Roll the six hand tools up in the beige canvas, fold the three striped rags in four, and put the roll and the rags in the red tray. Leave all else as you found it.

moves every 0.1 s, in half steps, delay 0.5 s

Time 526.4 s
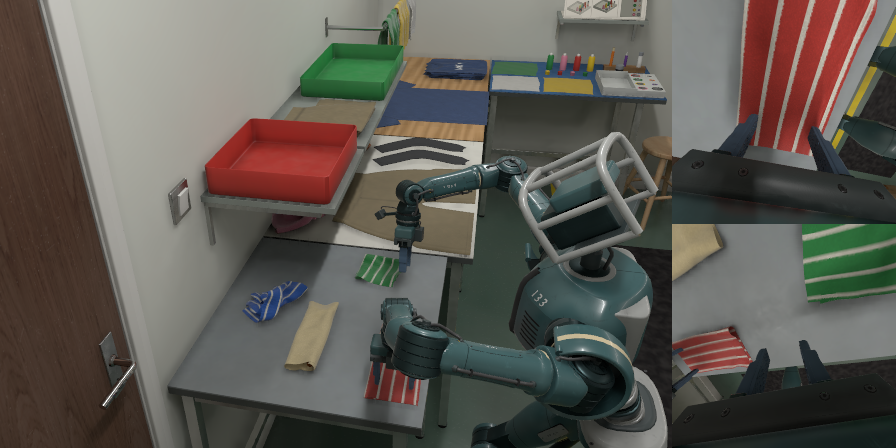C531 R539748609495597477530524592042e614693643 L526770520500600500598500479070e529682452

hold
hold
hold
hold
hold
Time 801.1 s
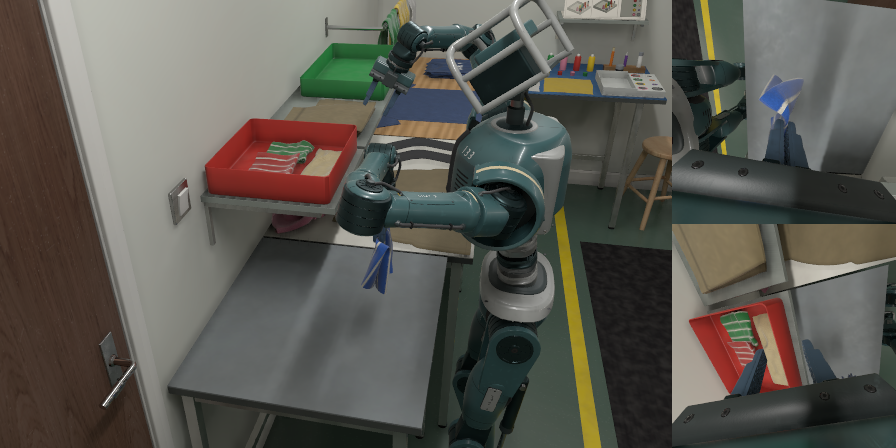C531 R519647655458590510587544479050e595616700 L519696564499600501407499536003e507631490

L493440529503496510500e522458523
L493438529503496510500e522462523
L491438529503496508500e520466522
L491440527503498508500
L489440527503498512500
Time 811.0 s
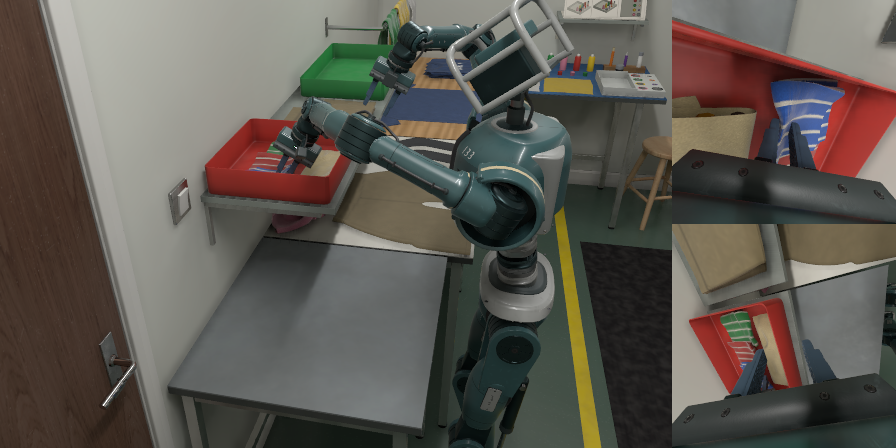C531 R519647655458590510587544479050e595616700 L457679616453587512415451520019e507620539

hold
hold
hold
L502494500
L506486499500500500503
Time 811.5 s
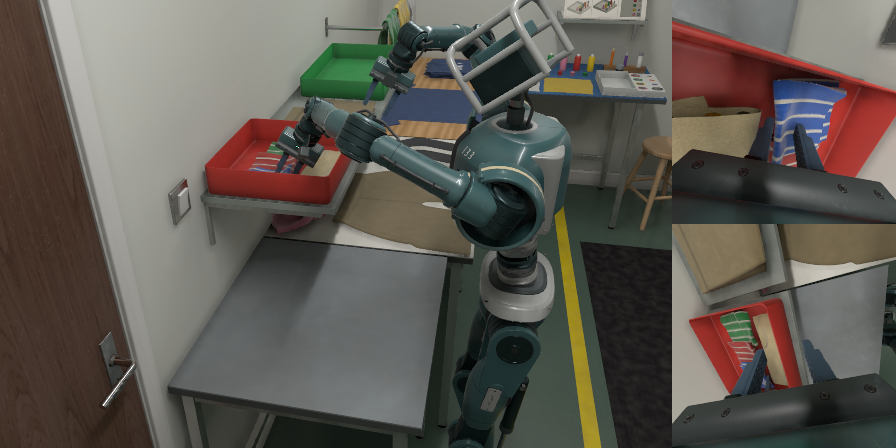C531 R519647655458590510587544479050e595616700 L458679615453587512415451520028e507620538

L508478497
L508472497500500500504
L510466497
L512464497500500498505
L513464495
L513464495498500498504
L513464495498500498500
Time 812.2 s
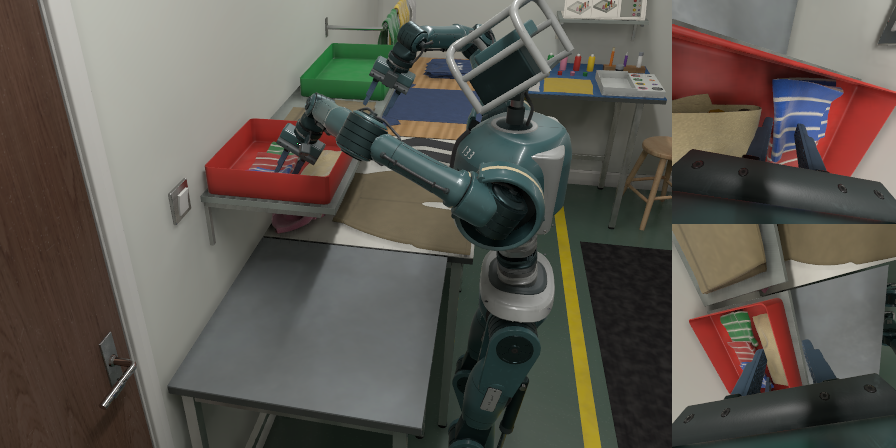C531 R519647655458590510587544479050e595616700 L459676615453587512415451520031e507618538

L512466497498500498504
L510468497500500498500
L510472497500500498500
L508478497
L504486496498500498500
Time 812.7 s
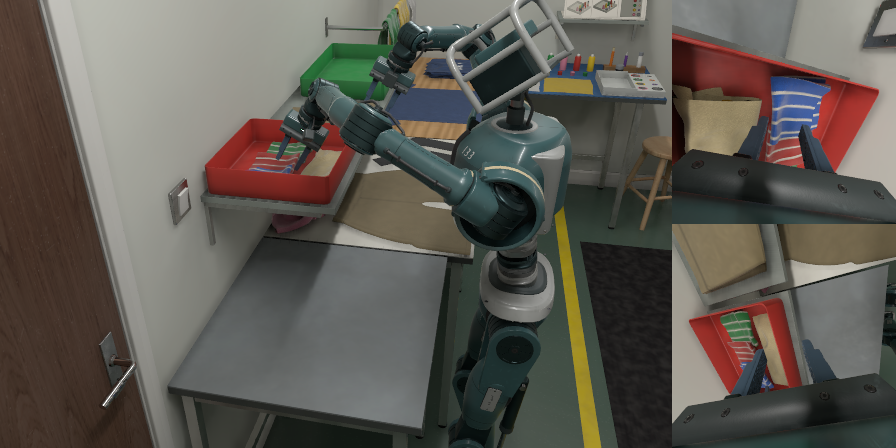C531 R519647655458590510587544479050e595616700 L462667614454588511415452521044e509614536

L502494498
L500498500500500500503
L500500500
hold
hold
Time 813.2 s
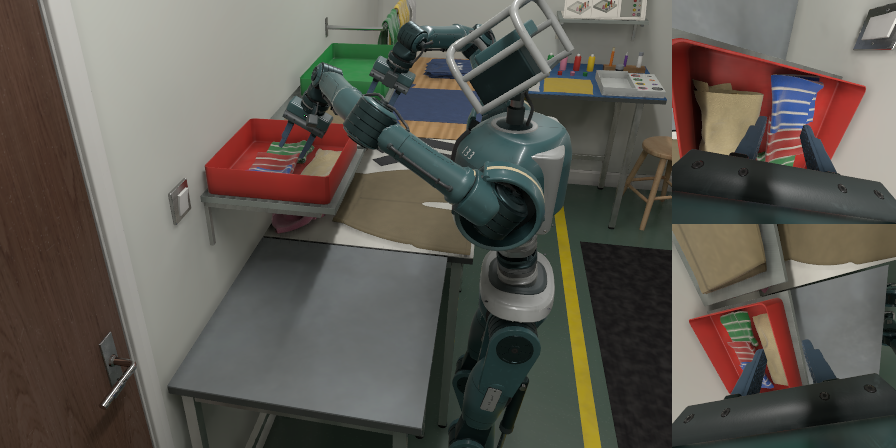C531 R519647655458590510587544479050e595616700 L465659613455589511414454521048e511610535

hold
L500504504500500498496
L499506508500500498491
L501508510498502496500
L501510510498502496494
L499512512498502496500
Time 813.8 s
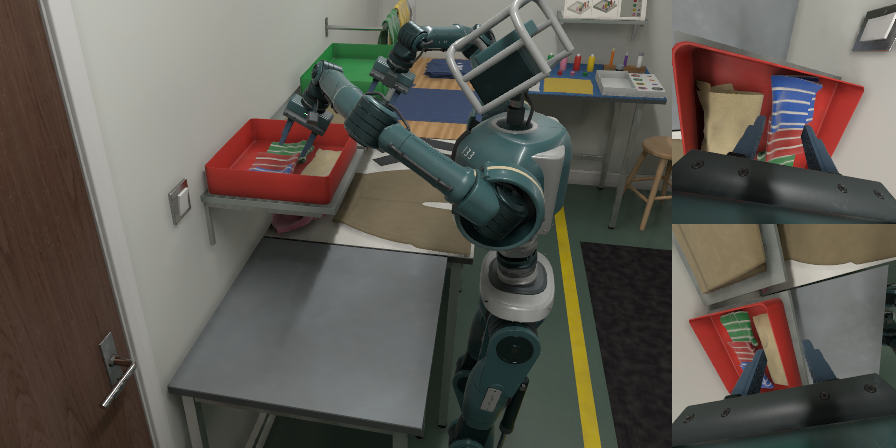C531 R519647655458590510587544479050e595616700 L465658613456589510414454521051e512610535

L498512514496502496494
L500512514496504496500
L498512516498504496494
L498512514498502496500
L499514512498502496493
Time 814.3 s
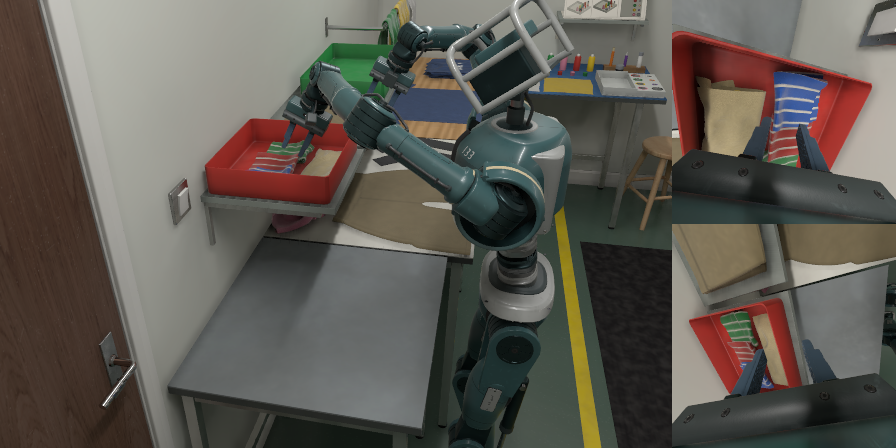C531 R519647655458590510587544479050e595616700 L465660615458590510412457522036e511612537

L499516512497502494500
L499516512497502494496
L499514512498504496500
L499514512
L497516510
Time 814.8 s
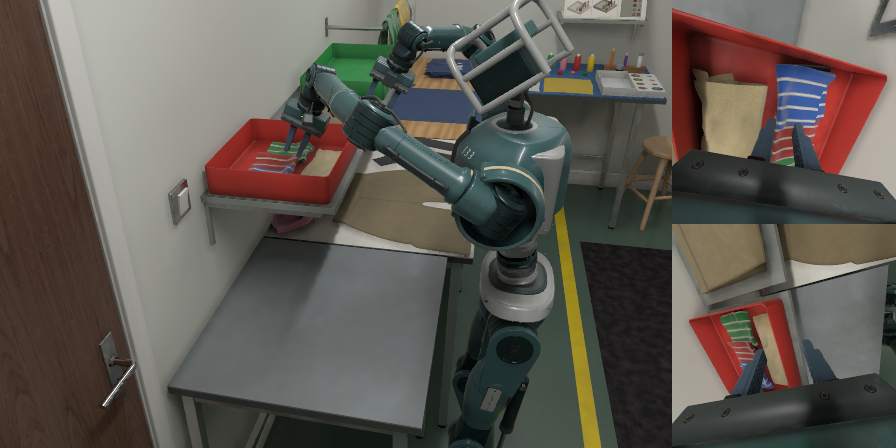C531 R519647655458590510587544479050e595616700 L465663619463592509411462525020e511615543

L495516507
L495516507
L495516505498500500500
L498512502
L498506500
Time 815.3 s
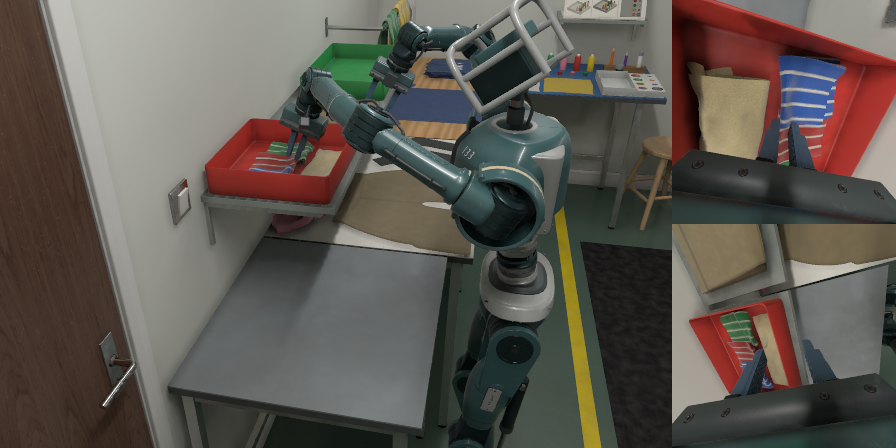C531 R519647655458590510587544479050e595616700 L465667622467594508410466528013e510619547

L498502500
hold
hold
L500502500
L498504500
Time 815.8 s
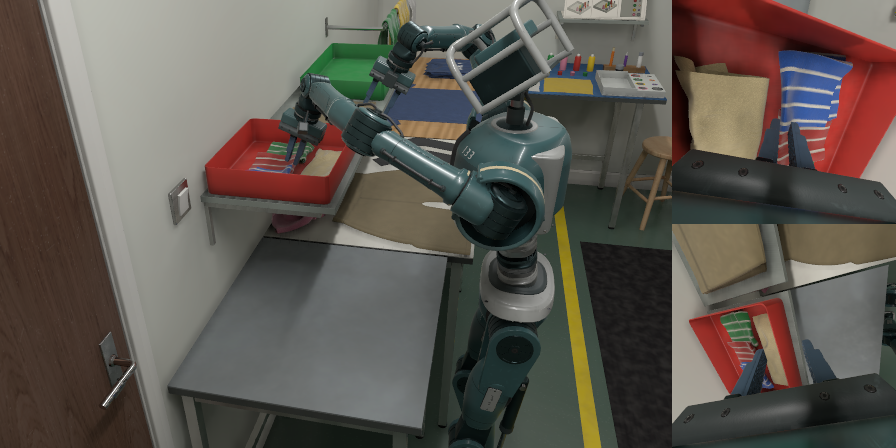C531 R519647655458590510587544479050e595616700 L464671624467594508410466529013e510621550

L498506502
L496506502
L496508504
L496508504
L496508504
L494508501
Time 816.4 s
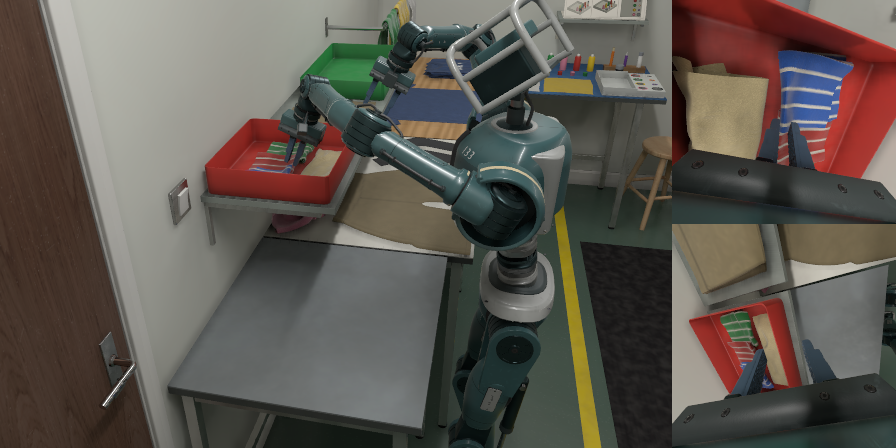C531 R519647655458590510587544479050e595616700 L463672624467594508410466528013e510622550

L494508501
L494506501
L494504501
L492504501
L492504501
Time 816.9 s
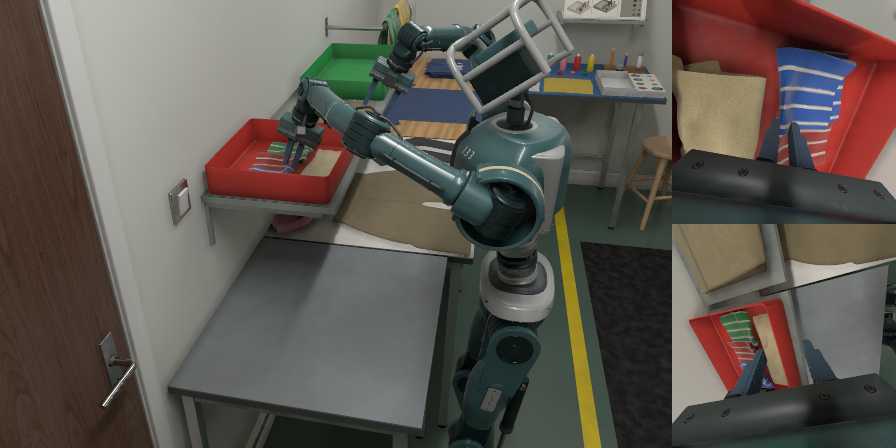C531 R519647655458590510587544479050e595616700 L462674624467594508410466528013e510623551

L492504501
L490504501
L490504501
L492504503
L492504503
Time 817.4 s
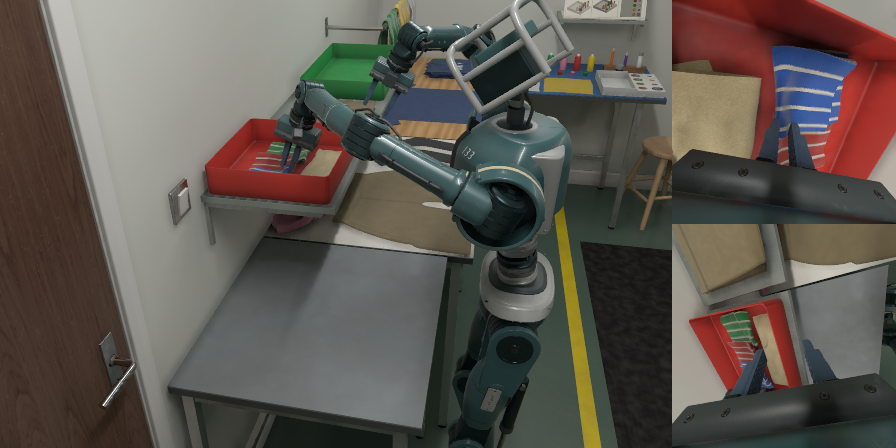C531 R519647655458590510587544479050e595616700 L460676625467594508410466528013e509625552

L492504501
L492502499
L494500499502500500500
L498500502
hold
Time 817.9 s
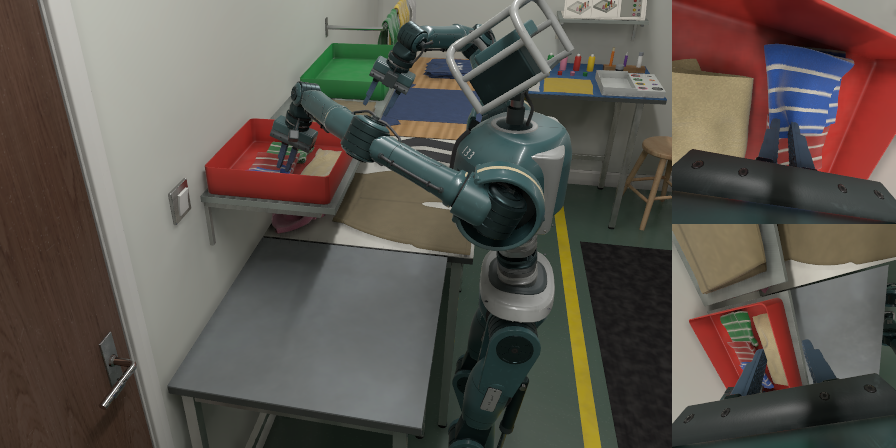C531 R519647655458590510587544479050e595616700 L457677625467594508410466528013e510627554

hold
hold
L498500500
L496500500
L494502499500500502500
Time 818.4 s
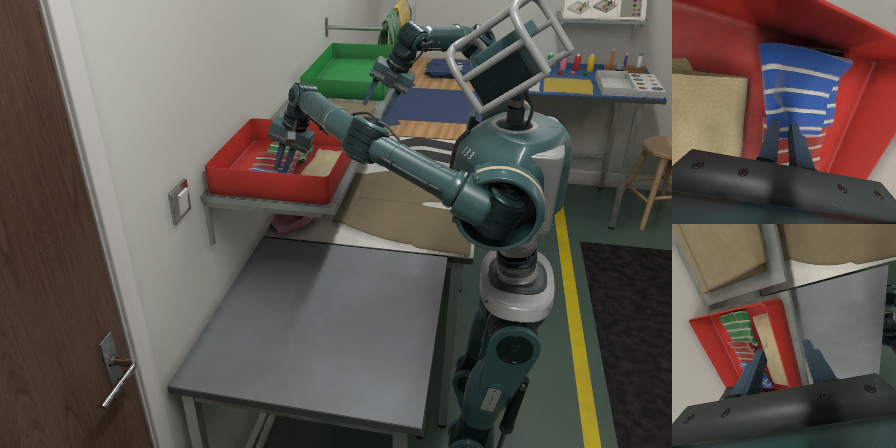C531 R519647655458590510587544479050e595616700 L456677625467594509410466528013e509628554

L494502501500500504500
L492502501501500506500
L490500501501500506500
L488500501501500506500
L488502503501500508500
L488502503501500508500
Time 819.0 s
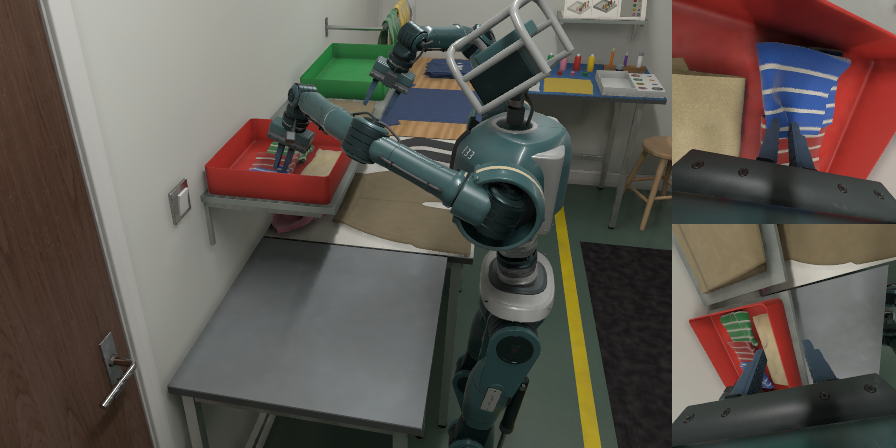C531 R519647655458590510587544479050e595616700 L455677625466594508411465528013e509628555

L488502501501500506500
L488502501501500506500
L488500503501500506500
L488500503501500506500
L488500501501500506500
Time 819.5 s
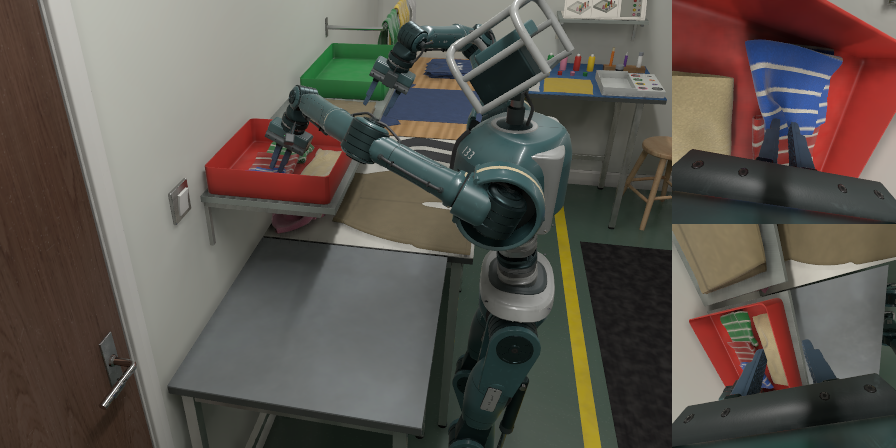C531 R519647655457590510587544479050e595616700 L452677626460591510413459528013e509628554

L488500501501500506500
L488500501501500506500
L490502501501500506500
L494502501
L496500502502500502500
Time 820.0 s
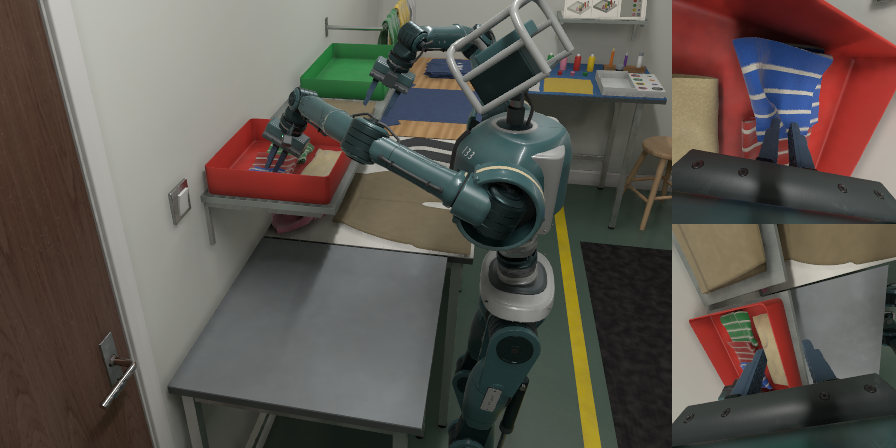C531 R519647655457590510587544479050e595616700 L449678626455588511416453527013e509628554

hold
hold
hold
L502500500
L506500501498500498500
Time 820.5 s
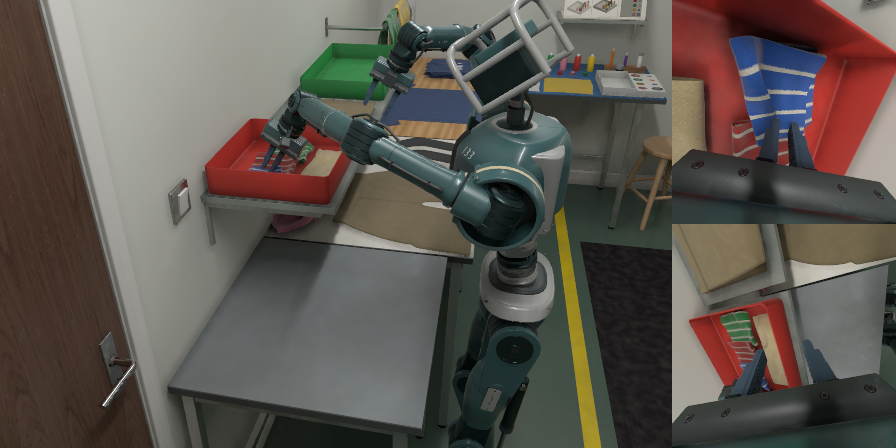C531 R519647655457590510587544479050e595616700 L446678627451586512418449527013e509628554

L508500499498500496500
L510500499499500494500
L512500499499500494500
L514500500499502494500
L514500498499502494500
L514498498499500494500
L514498500497500494500
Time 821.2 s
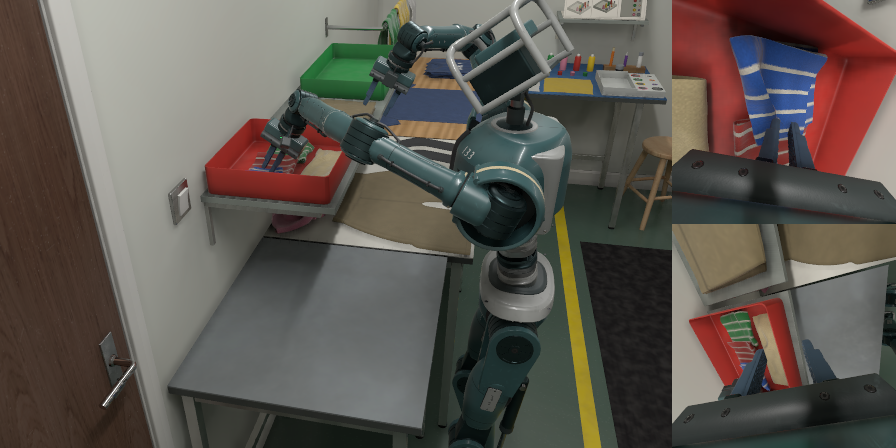C531 R519647655458590510587544479050e595616700 L447678627451587511418450527013e509628554

L512500499497500492500
L512500497499500492500
L513500495499500494500
L513500495499500494500
L512500499499500494500
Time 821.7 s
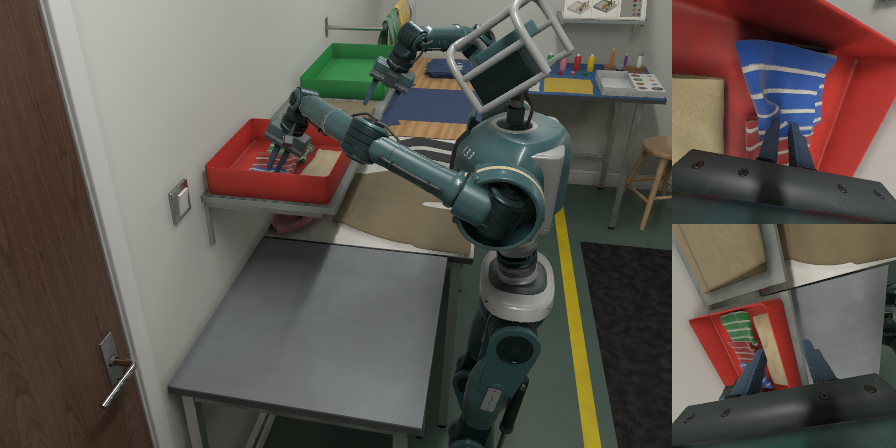C531 R519647655458590510587544479050e595616700 L451678626457590511415456528013e509628553

L512498499498500496500
L514498498498500496500
L514498498
L514498498500500498500
L510498497500500498500
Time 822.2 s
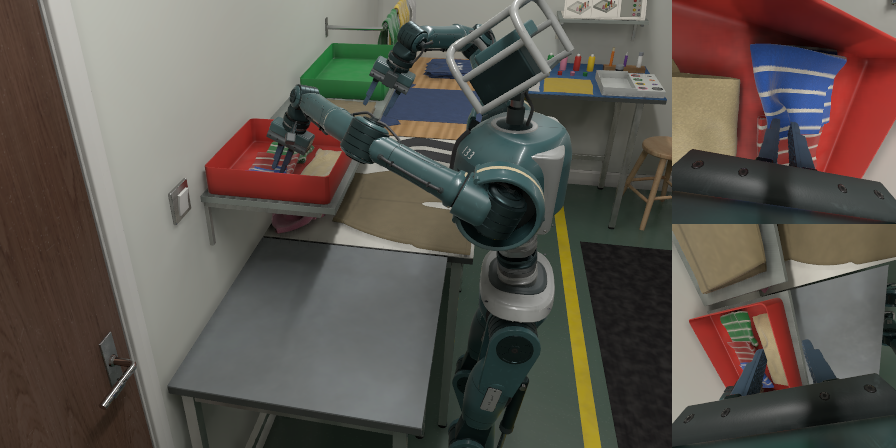C531 R519647655458590510587544479050e595616700 L455677625463592509412462529013e509627554

L508498497
L506498499
hold
hold
L500500500
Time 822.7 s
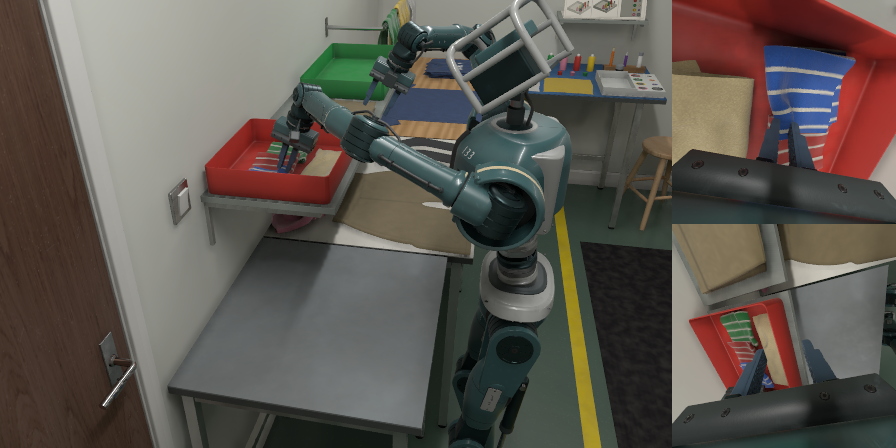C531 R519647655458590510587544479050e595616700 L458677625466594508411465529013e509626552

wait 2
L502494498500500498500
L504488496
L505484495
L505482495500498500503
L507478491
L507476489500500500503
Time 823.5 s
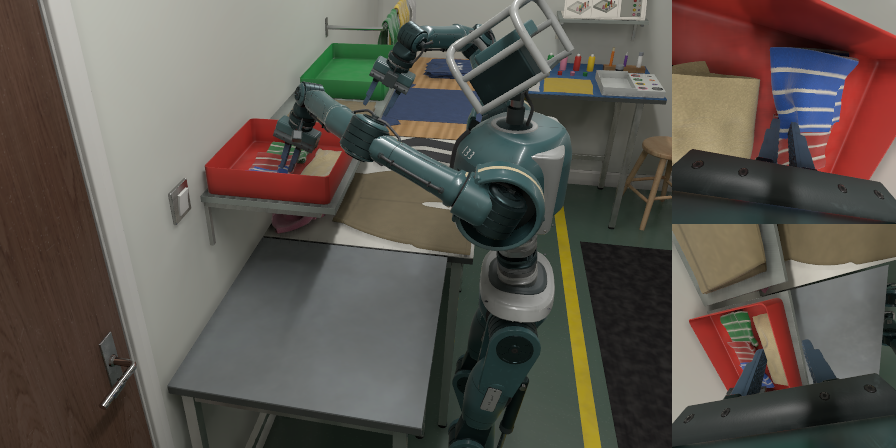C531 R519647655458590510587544479050e595616700 L460676625466594508411466529013e509625552

L508474487
L508474487500500502503
L508476487
L506476487502500502504
L506476487
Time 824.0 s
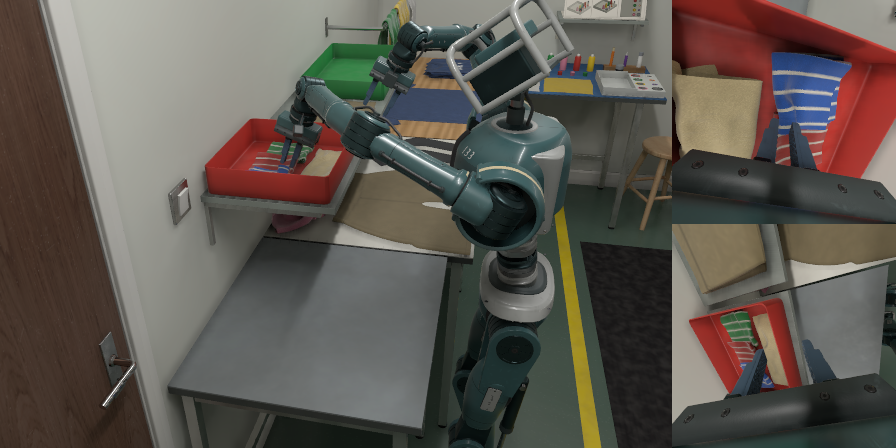C531 R519647655458590510587544479050e595616700 L461672623467594508410466528016e509623550

L506476485500500502500
L506478487e508478487
L505482489500500502504
L503484490
L503490492
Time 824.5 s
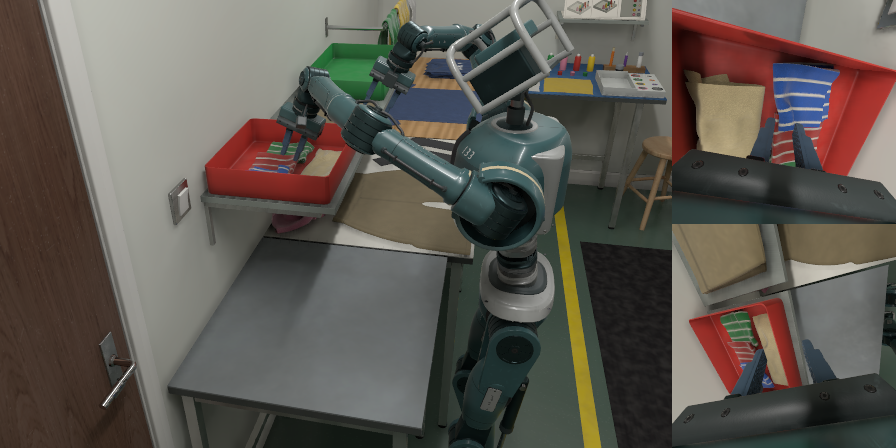C531 R519647655458590510587544479050e595616700 L463665619466594508411465528026e510618545

hold
L500498500
hold
hold
L507498491500500500503
